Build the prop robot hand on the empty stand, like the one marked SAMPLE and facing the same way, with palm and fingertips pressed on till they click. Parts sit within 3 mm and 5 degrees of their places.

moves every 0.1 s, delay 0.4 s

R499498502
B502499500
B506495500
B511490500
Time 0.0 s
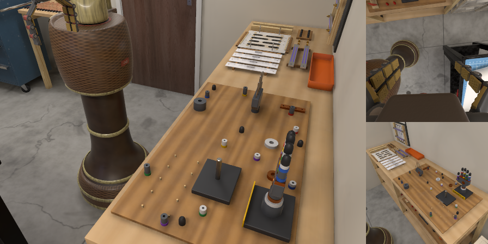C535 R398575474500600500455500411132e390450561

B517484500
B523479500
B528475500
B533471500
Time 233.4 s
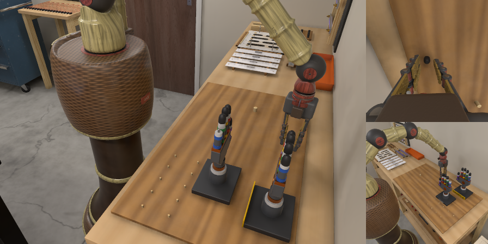C535 R594657442500600500414500551034e518521473

R498498500500500500480
hold
hold
hold
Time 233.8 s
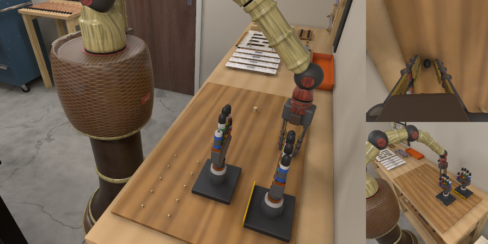C535 R594662442500600500414500551034e519524473

hold
hold
hold
hold
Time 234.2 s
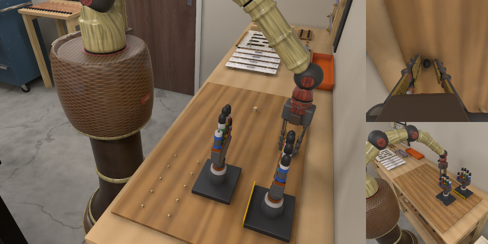C535 R594662442500600500414500551029e519525473

R498488499
R497476498
R492462495
R484455492
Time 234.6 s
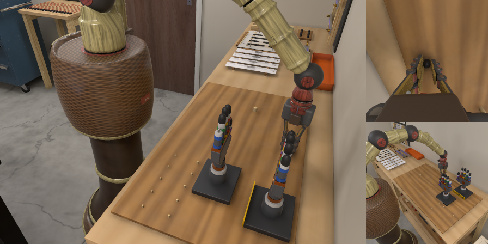C535 R594662442500600500414500551018e519525473

R480451488
R478449485
R476451484
R474451484
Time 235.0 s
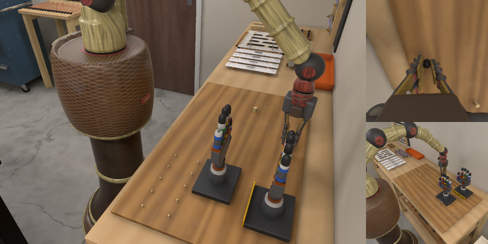C535 R592652441501600500414501551018e517518473

R472452484
R472452483
R471453483500501501500
R470454482
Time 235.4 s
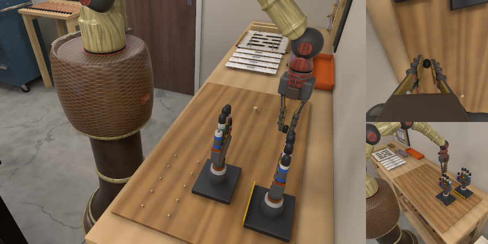C535 R583632435501600500414501551018e508501472

R468456480500501501500
R466458479500501501500
R464460478500502501500
R463463478
